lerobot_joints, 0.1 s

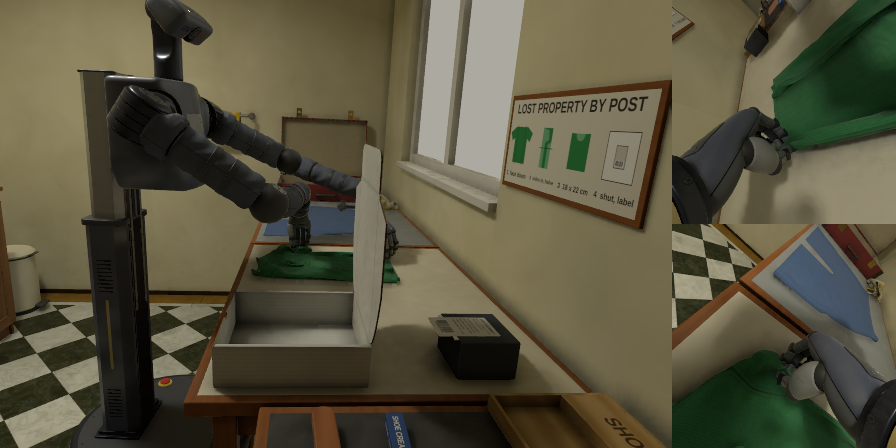R joints 56 -4 -89 80 61 -57 -11, 364 209 15, 1 -11 -99, -7 99 -11, 0, tips 17 44 120, 21 59 124, 4 59 124, -12 58 122, -28 60 109. L joints 60 32 -75 55 107 -48 -75, 650 181 15, 17 -3 -98, -25 97 -7, 0, tips 17 -46 120, 21 -60 124, 4 -61 124, -12 -60 122, -28 -62 109. Torso joints 689. Base. Camera 495 -1186 442, 0 97 -23, 100 1 5
{"right_j1.pos": 55.6, "right_j2.pos": -4.5, "right_j3.pos": -89.1, "right_j4.pos": 79.8, "right_j5.pos": 61.1, "right_j6.pos": -57.1, "right_j7.pos": -11.0, "right_grip.pos": 0, "right_thumb_x.pos": 16.9, "right_thumb_y.pos": 43.6, "right_thumb_z.pos": 120.0, "right_index_x.pos": 21.1, "right_index_y.pos": 59.1, "right_index_z.pos": 124.0, "right_middle_x.pos": 3.7, "right_middle_y.pos": 58.7, "right_middle_z.pos": 123.5, "right_ring_x.pos": -12.5, "right_ring_y.pos": 57.9, "right_ring_z.pos": 122.0, "right_little_x.pos": -27.6, "right_little_y.pos": 60.2, "right_little_z.pos": 109.5, "left_j1.pos": 60.1, "left_j2.pos": 32.3, "left_j3.pos": -74.6, "left_j4.pos": 55.1, "left_j5.pos": 107.4, "left_j6.pos": -47.9, "left_j7.pos": -75.1, "left_grip.pos": 0, "left_thumb_x.pos": 17.0, "left_thumb_y.pos": -45.8, "left_thumb_z.pos": 119.9, "left_index_x.pos": 21.2, "left_index_y.pos": -60.2, "left_index_z.pos": 124.2, "left_middle_x.pos": 4.0, "left_middle_y.pos": -60.8, "left_middle_z.pos": 123.7, "left_ring_x.pos": -12.2, "left_ring_y.pos": -59.6, "left_ring_z.pos": 121.7, "left_little_x.pos": -28.0, "left_little_y.pos": -62.0, "left_little_z.pos": 109.1, "t1.pos": 688.8, "forward.pos": 0.0, "left.pos": 0.0, "turn_left.pos": 0.0}

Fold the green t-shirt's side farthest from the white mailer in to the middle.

{"right_j1.pos": 55.7, "right_j2.pos": -4.5, "right_j3.pos": -89.4, "right_j4.pos": 79.2, "right_j5.pos": 61.4, "right_j6.pos": -57.8, "right_j7.pos": -11.3, "right_grip.pos": 0, "right_thumb_x.pos": 17.9, "right_thumb_y.pos": 54.8, "right_thumb_z.pos": 115.9, "right_index_x.pos": 20.1, "right_index_y.pos": 48.1, "right_index_z.pos": 121.1, "right_middle_x.pos": 3.9, "right_middle_y.pos": 55.6, "right_middle_z.pos": 122.4, "right_ring_x.pos": -12.5, "right_ring_y.pos": 55.9, "right_ring_z.pos": 122.0, "right_little_x.pos": -27.6, "right_little_y.pos": 58.2, "right_little_z.pos": 109.4, "left_j1.pos": 59.8, "left_j2.pos": 31.7, "left_j3.pos": -74.2, "left_j4.pos": 54.1, "left_j5.pos": 107.9, "left_j6.pos": -48.1, "left_j7.pos": -75.8, "left_grip.pos": 0, "left_thumb_x.pos": 17.9, "left_thumb_y.pos": -56.8, "left_thumb_z.pos": 114.8, "left_index_x.pos": 20.1, "left_index_y.pos": -49.2, "left_index_z.pos": 121.2, "left_middle_x.pos": 4.1, "left_middle_y.pos": -57.3, "left_middle_z.pos": 122.8, "left_ring_x.pos": -12.2, "left_ring_y.pos": -57.6, "left_ring_z.pos": 121.7, "left_little_x.pos": -27.9, "left_little_y.pos": -59.5, "left_little_z.pos": 109.1, "t1.pos": 688.2, "forward.pos": 0.2, "left.pos": 0.0, "turn_left.pos": 0.0}
